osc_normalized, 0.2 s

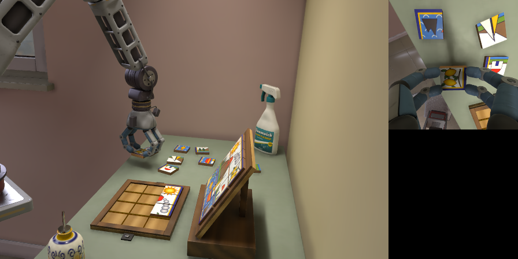R 793 -2 814, 0 0 -100, 26 -97 0, 42, tips 18 -29 131, 18 29 130, -18 29 130, -18 -29 130. Base. Camera 142 -841 1242, 69 65 -31, 69 -72 4

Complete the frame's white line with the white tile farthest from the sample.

[-0.152, -0.237, 0.023, 0.002, -0.004, 0.063, 0.56, 0.000, 0.007, -0.003, 0.000, -0.006, -0.003, 0.000, -0.006, -0.003, 0.000, 0.006, -0.003, 0.000, 0.000, 0.000]
